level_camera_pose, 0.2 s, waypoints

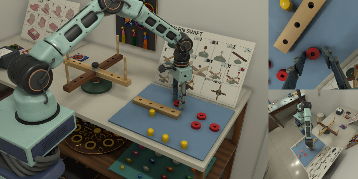R 197 797 1167, 1 100 0, -36 0 93, 52. Base. Camera 1610, 0 54 84, 100 0 0
R549699542501600500464500593052 B500500500

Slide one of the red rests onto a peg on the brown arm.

R549699542501600500464500593034
